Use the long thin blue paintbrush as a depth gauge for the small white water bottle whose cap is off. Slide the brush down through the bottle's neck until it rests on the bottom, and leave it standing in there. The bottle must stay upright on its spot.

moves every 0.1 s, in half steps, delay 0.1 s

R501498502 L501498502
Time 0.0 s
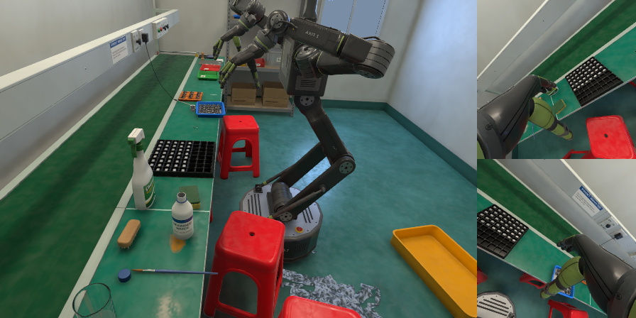C531 R494567581500600499400500499096t515488623i521606624m504606625r487607622l472604602e505519658 L506570490501600500600499501096t515512623i521394624m504394625r487393622l472396602e599538461

hold
Li501500500r500511501l500502501
Li502500500m501500500r500542494l502524507
Lm502500500r502564467l506554496
Li502500500r503552448l507562468
Lr502525456l504539454
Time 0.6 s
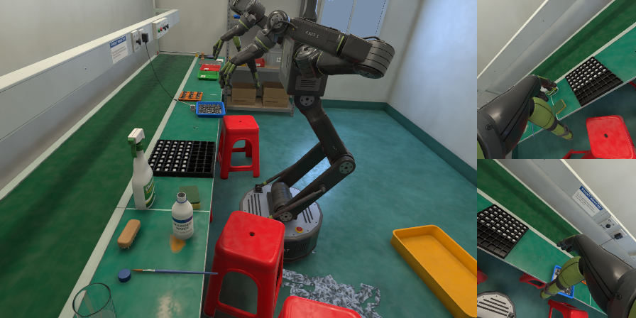C531 R494567581500600499400500499096t515488623i521606624m504606625r487607622l472604602e505519658 L506570490501600500600499501096t515512623i523395624m505394625r488449604l476436606e599538461

Ll502512462
Lr500500495
Lr500499495l501499494
R501502504 L501500504r500500498
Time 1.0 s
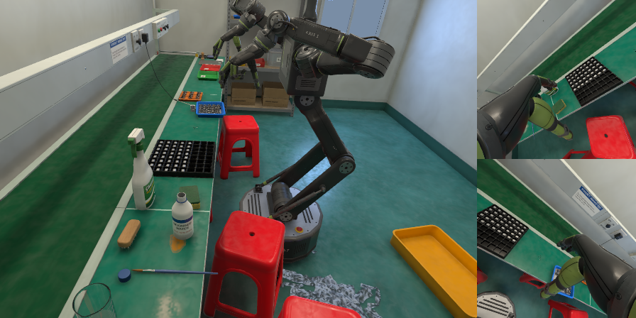C531 R494567581500600499400500499096t515488623i521606624m504606625r487607622l472604602e505519658 L506570490501600500600499501096t515512623i524395624m506394625r490461570l479461561e599538461

R501512504e499512498 L501510504r500500498l500500499e502512499
R501524502e499526498 L501522502r500500498e500526500
R503534501e501536497 L501534502r500500498e500538500
R503542501e499542498 L503542501e503542501
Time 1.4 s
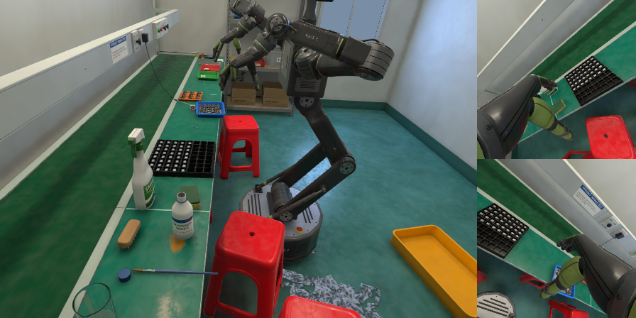C531 R494572581500600499400500499096t515488623i521606624m504606625r487607622l472604602e505524658 L506574490501600500600499501096t515512623i524395624m506394625r490460567l479461560e599543461

R501550502e497546497 L503548501r500500499e505542502
R501548502e497544499 L501546504e503540501
R501542504e499542498 L500542504e503540501
R501538504e499542498 L499538503e500542500
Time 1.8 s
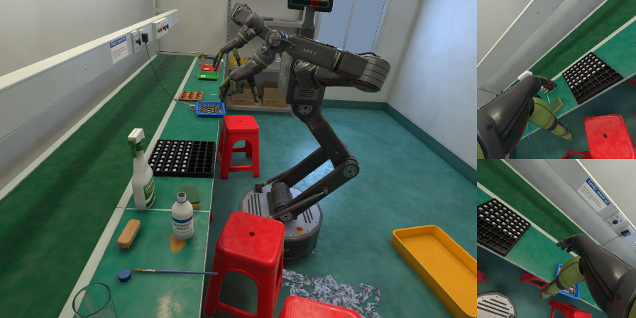C531 R494582581500600499400500499096t515488623i521606624m504606625r487607622l472604602e505533658 L507585490501600500600499501096t515512623i524395624m506394625r490460566l479461560e600552462

R501540502e499542498 L501538502e500542500
R501540502e499540498 L501538502e502542499
R501536502e501538497 L501536502e500540500
R501536502e501538497 L499536503e500540500
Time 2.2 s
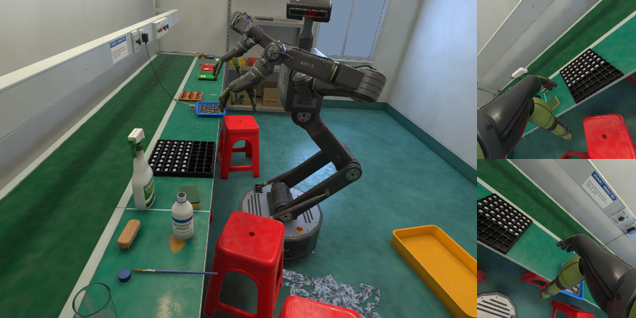C531 R494591581500600499400500499096t515488623i521606624m504606625r487607622l472604602e505542658 L507594490500600500600500501096t515512623i524395624m506394625r490460566l479461560e599561462

R501538502e501540497 L501536502e500540500
R499540503e499542498 L501538502e502542499
R499540503e499540498 L501538502e502540499
R501536502e501536497 L499536503e500538500
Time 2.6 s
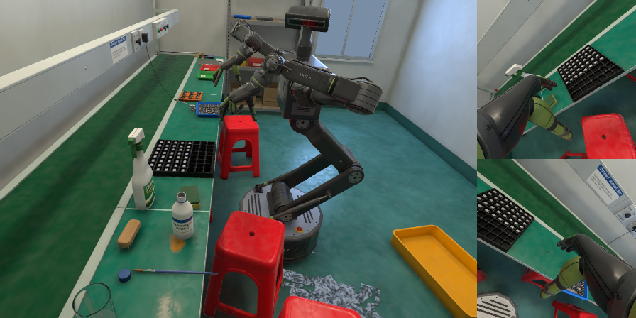C531 R494600581500600499400500499096t515488623i521606624m504606625r487607622l472604602e504551658 L507603490501600500600499501096t515512623i524395624m506394625r490460566l479461560e600570462

R501536502e501538497 L499536503e500538500
R501536502e501540497 L501536502e500540500
R499530503e502538499 L501530502e497542499
R499518503e502526499 L499518503e497532499
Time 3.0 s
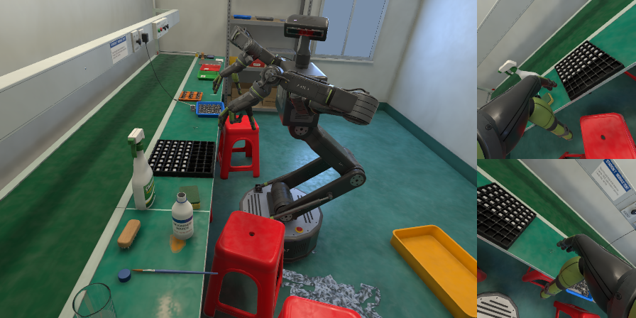C531 R494608581500600499400500499096t515488623i521606624m504606625r487607622l472604602e505560658 L507611490501600500600499501096t515512623i524395624m506394625r490460566l479461560e599579462

Le497514499
hold
hold
R501502502
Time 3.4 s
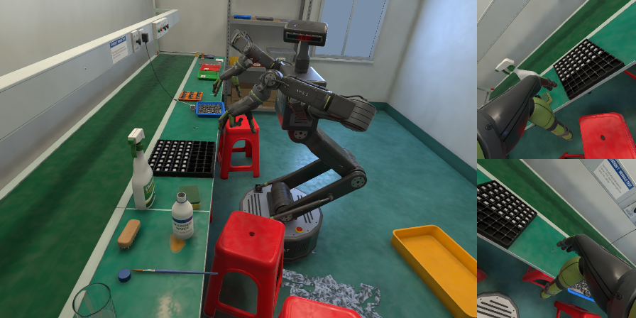C531 R494610581500600499400500499096t515488623i521606624m504606625r487607622l472604602e505561658 L507612490500600500600500501096t515512623i524395624m506394625r490460566l479461560e599581461

hold
L499500498500498500500t500495501i500507501m500506500
L497502477500492500500t500488501i500515501m500512500
L493504451501484502500t500488501i500514501m500512500
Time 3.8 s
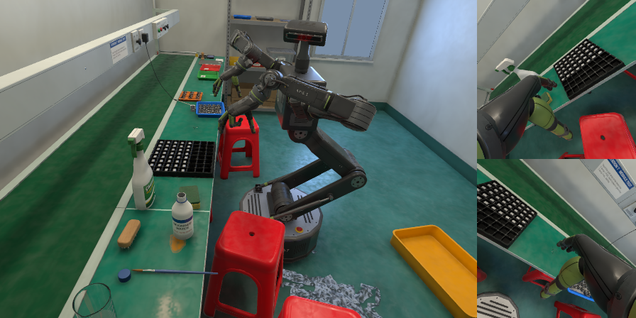C531 R494610581500600499400500499096t515488623i521606624m504606625r487607622l472604602e505561658 L506613489500600500600500502096t515510624i524399625m506397625r490460566l479461560e600580462

L491506424501474504500t500487500i500511500m500512500
L487508404503468503500t500488500i500511500m500512500
L486508396503466503500t500487500i500511500m500512500
L486510396501466504500t500487500i500511500m500512500
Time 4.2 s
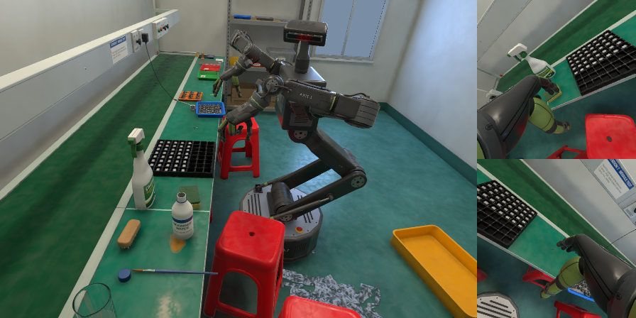C531 R494610581500600499400500499096t515488623i521606624m504606625r487607622l472604602e505561658 L504614471498600502597501522064t515493624i524416626m506413625r490460566l479461560e603579463

L487510397500464504500t500489500i500512500m500512500
L487510397499464503500t500490500i500511500m500512500
L485510398501466502500t500491500i500506500m500505500
L484512396501466504500t500498500i500503500m500505500
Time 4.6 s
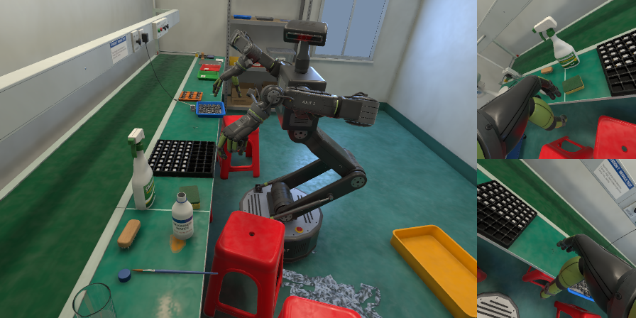C531 R494610581500600499400500499096t515488623i521606624m504606625r487607622l472604602e505561658 L501617448495600503588503547036t515480624i524430626m506428625r490460566l479461560e600578462

L485514398500464504500t500497500
L485514398500462504500i500503499m500503499
L486516400500464504500t500492499i499505499m500504499r500499498l500500498
L487518402498464505500t500499500i500499500m501500500r500499500l501500500
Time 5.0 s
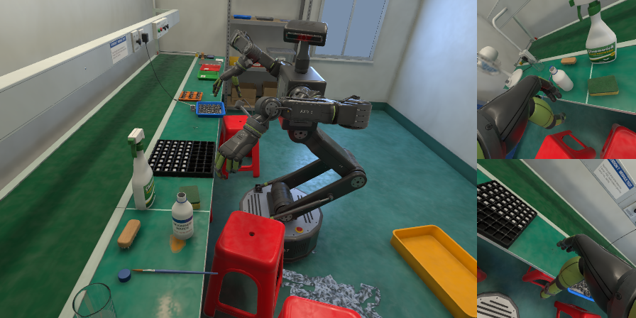C531 R494610581500600499400500499096t515488623i521606624m504606625r487607622l472604602e505561658 L498620425491600502572505569029t515476624i524432625m506431625r490460566l479461560e593581459

L486520406498462505500i500498500
L486520411498462505500r500500501l500500501
L485522415498462505500i500499500
L485524420498464505500
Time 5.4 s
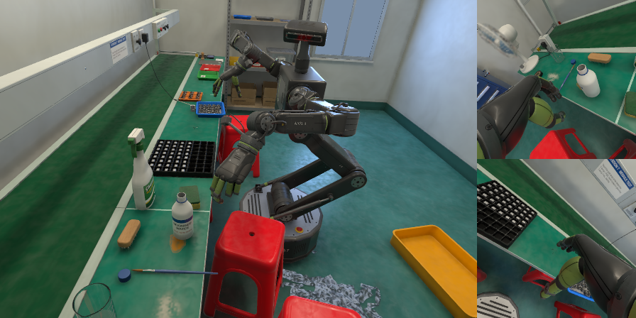C531 R494610581500600499400500499096t515488623i521606624m504606625r487607622l472604602e505561658 L496624404487599499550507586029t515475624i524431625m507431625r490460566l479461559e582588456

L487528425498464505500
L489532429497464503500
L488538432497466503500
L488544438497472503500
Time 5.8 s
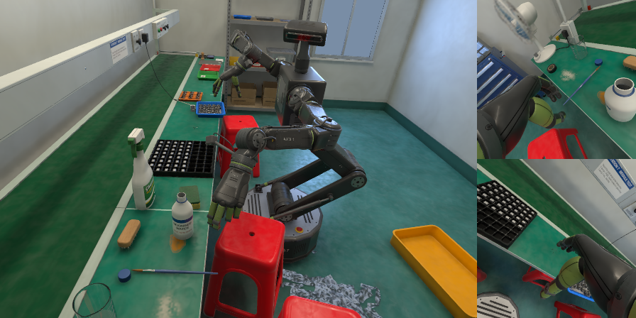C531 R494610581500600499400500499096t515488623i521606624m504606625r487607622l472604602e505561658 L493631386485599494525509596029t515475624i524431625m507431625r490460566l478461560e567601455

L490544448
L490540459498496501500
L494530474
L496518489
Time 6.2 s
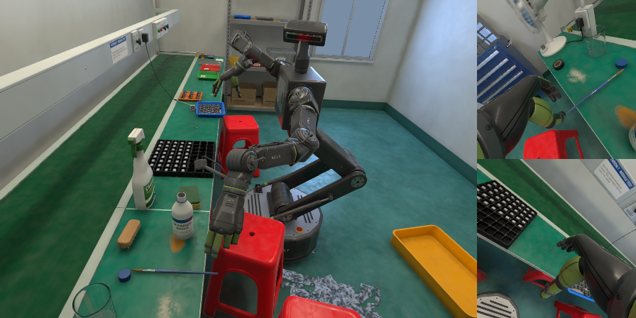C531 R494610581500600499400500499096t515488623i521606624m504606625r487607622l472604602e505561658 L492641374484599493515510598029t515475624i524431625m507431625r490460566l478461560e555608458

L499506496
L498500501
hold
hold
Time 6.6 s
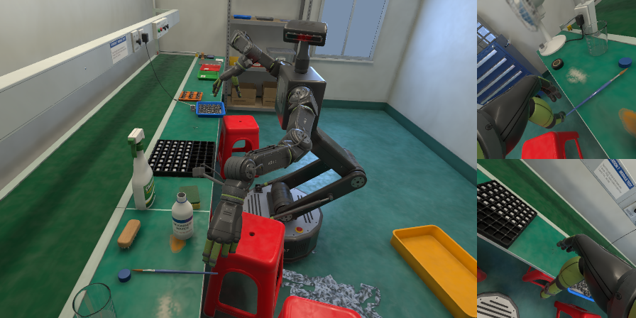C531 R494610581500600499400500499096t515488623i521606624m504606625r487607622l472604602e505561658 L491642373484598492516511598029t515475624i524431625m507431625r490460566l478461560e553609458

hold
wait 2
L504494505
L505494507
hold
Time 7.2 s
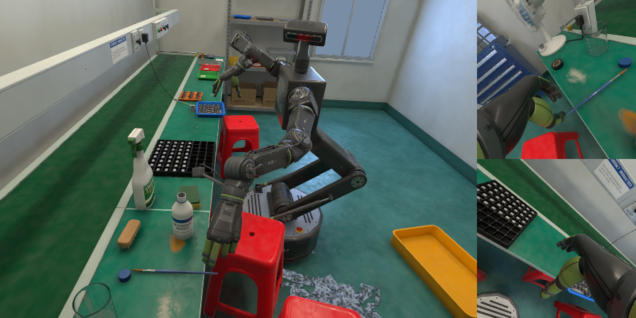C531 R494610581500600499400500499096t515488623i521606624m504606625r487607622l472604602e505561658 L491642373484598492515511598029t515475624i524431625m507431625r490460566l478461560e554609458

hold
hold
L496508501500498500500
L494522500500496500500
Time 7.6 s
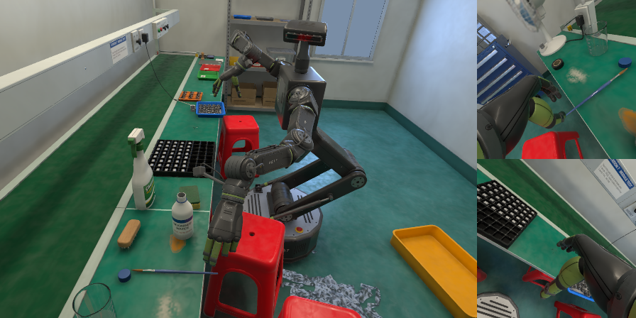C531 R494610581500600499400500499096t515488623i521606624m504606625r487607622l472604602e505561658 L491642373484598492515511598029t515475624i524431625m507431625r490460566l478461560e553609458

L493536499500494500500
L493544499499492498500
L496548500499492498500
L499546503
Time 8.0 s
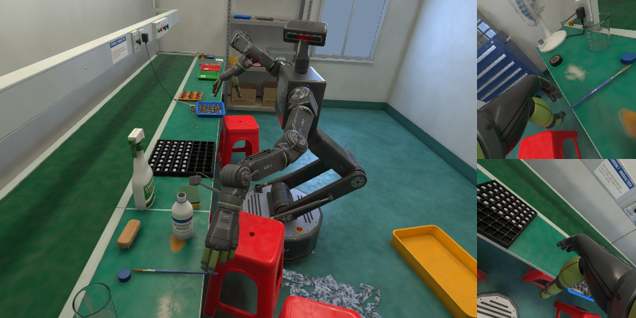C531 R494610581500600499400500499096t515488623i521606624m504606625r487607622l472604602e505561658 L489651372485599491511510599029t515475624i524431625m507431625r490460566l478461560e548612460

L501538502500498500500
L501528502
L500518504
L502514506
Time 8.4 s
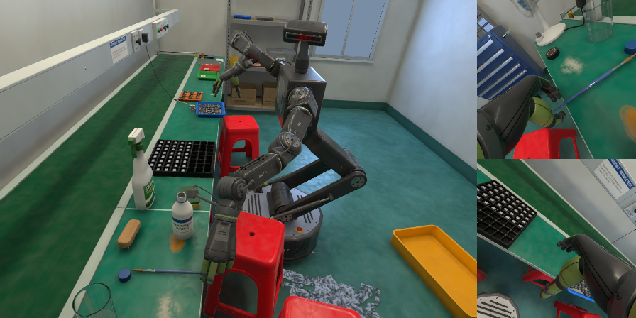C531 R494610581500600499400500499096t515488623i521606624m504606625r487607622l472604602e505561658 L489659372485598491509511599029t515475624i523432625m507431625r490460566l478461560e546614461

hold
L501514504
hold
Li500500501
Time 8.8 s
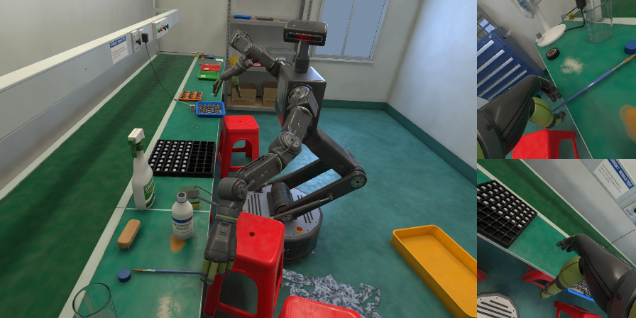C531 R494610582500600499400500499096t515488623i521606624m504606625r487607622l472604602e505561658 L489659372484598490509512599029t515475624i524432625m507431625r490460566l478461560e546614461

L502512506t500495500i500503501m500505500
L504506505
L508500503t500495500i500504500m500505500
L510502504t500495500i500506500m500505500
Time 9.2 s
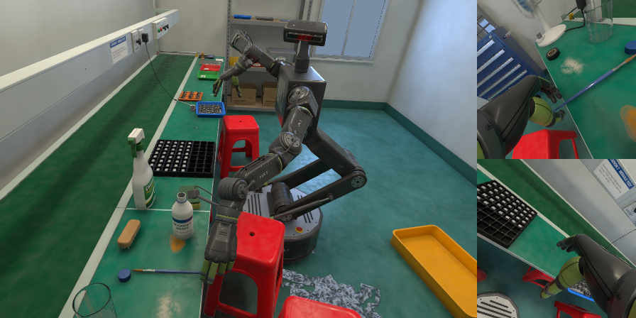C531 R494610581500600499400500499096t515488623i521606624m504606625r487607622l472604602e505561658 L489659372485598490509511599021t515471624i524433626m507436625r490460566l478461560e547614461

L513504506t500496500i499506500m500505500
Lt500496500i499507500m500505500
L509506505t500496500i499508499m500505500
L503498503t500496500i500507500m500505500
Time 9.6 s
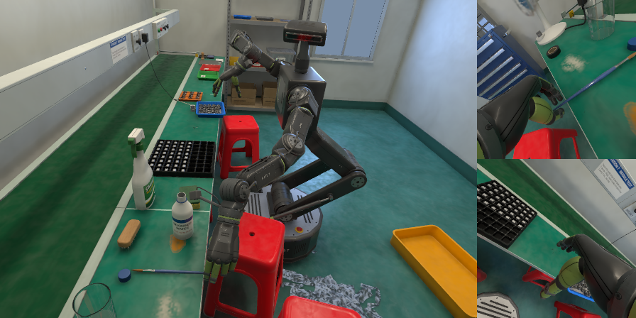C531 R494610581500600499400500499096t515488623i521606624m504606625r487607622l472604602e505561658 L491660372485599491509510599010t515466624i524440626m507442625r490460566l478461560e549615460

Lt500495500i500506500m500505500
Lt500495500i500506500m500505500
Lt500495500i500506500m500505500
Lt500498499i500503499m499501499
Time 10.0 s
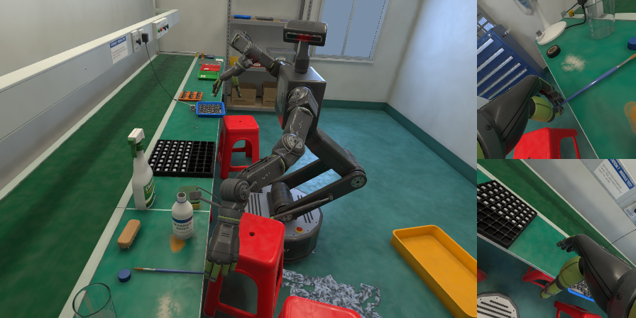C531 R494610581500600499400500499096t515488623i521606624m504606625r487607622l472604602e505561658 L491660372486599491509510599001t515462625i524446626m507447626r490460566l478461560e549614460

Lt500495498i499503498m499501498r500500498l501500498
Li499503498r500500497
Li500499499m500502499l501500497
Li500498499r500500497
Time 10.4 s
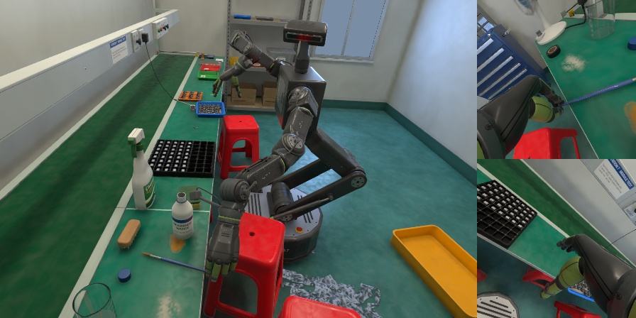C531 R494610581500600499400500499096t515488623i521606624m504606625r487607622l472604602e505561658 L491660372486599491509510599000t514463625i523449626m506446625r490460564l479461557e549614460

hold
L501492504t502495498r500499498l500499498
L501484504499500498500
L501476502498500494500
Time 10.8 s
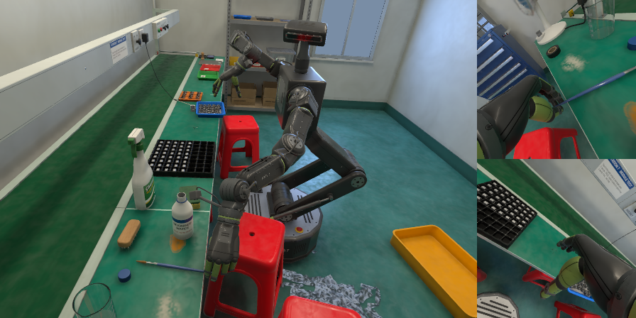C531 R494610581500600499400500499096t515488623i521606624m504606625r487607622l472604602e505561658 L491659372486599491509510599000t515460624i524446625m506447625r490459561l479460555e549614460

L499470503497500488500i499503499
L498464505498500484500t500498500
L496462506499500481500
L498470505498500484500
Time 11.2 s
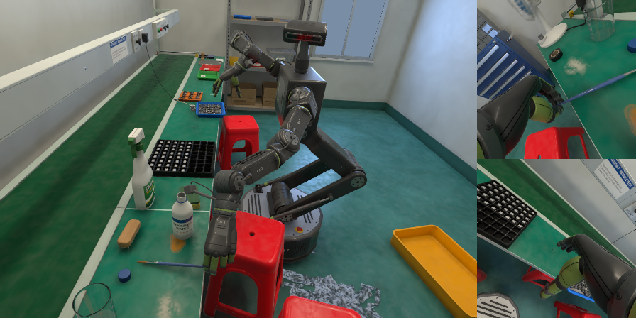C531 R494610581500600499400500499096t515488623i521606624m504606625r487607622l472604602e505561658 L491651372499600490510510599000t515461624i523447625m506448625r490459561l479460555e541609463

L499478507498500490500
L503488503
hold
hold
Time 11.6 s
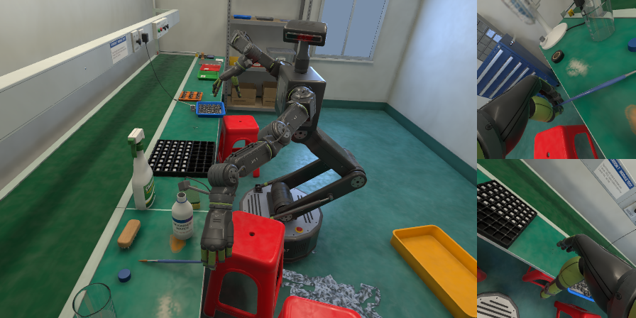C531 R494610581500600499400500499096t515488623i521606624m504606625r487607622l472604602e505561658 L491650372502599490510510599000t515461624i523447625m506448625r490459561l479460555e536605465

R501498502
hold
L504496505
L510500503
L518506501501500502500
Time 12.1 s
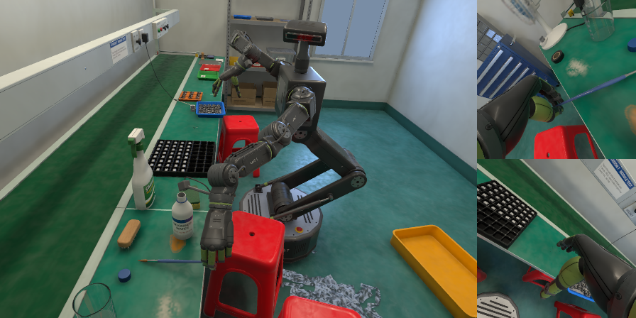C531 R494610581500600499400500499096t515488623i521606624m504606625r487607622l472604602e505561658 L491650372502599489510510599000t515461624i523447625m506448625r490459561l479460555e538606464

L527514502500500506500
L535518501500500511500
L538522502501500513500
L534524504501500514500
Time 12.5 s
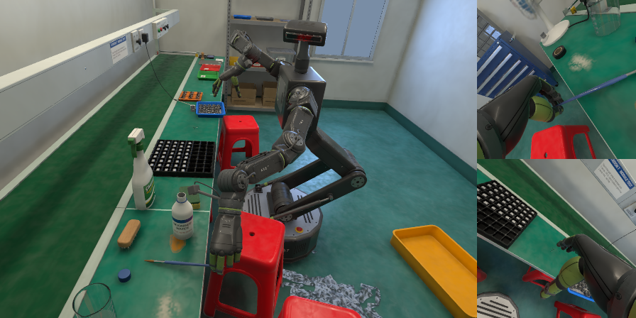C531 R494610581500600499400500499096t515488623i521606624m504606625r487607622l472604602e505561658 L497654372496599489510511599000t515461624i523447625m506448625r490459561l479460555e553612459

L527524502503500512500
L520522501502500510500
L512520502502500510500
L506516504501500508500
